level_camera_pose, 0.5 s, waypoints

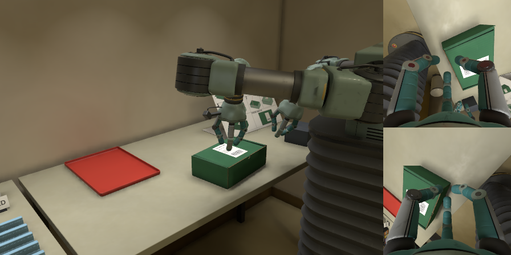R 324 449 1198, -30 90 31, 56 43 -70, 21, tips 0 -18 147, 16 9 146, -15 9 146. L 112 413 1008, -6 99 12, -82 -12 56, 36, tips 0 26 147, 22 -12 146, -22 -13 147. Base. Camera 1367, -1 33 94, 100 3 0
R581612549470590531556543430021t500500500i500500500m500500500 L528603502494599512418488556036t500500500i500500500m500500500 B500500500

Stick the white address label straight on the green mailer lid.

R595601575466590526545540421020 L513598474487597521412479543036i501500500
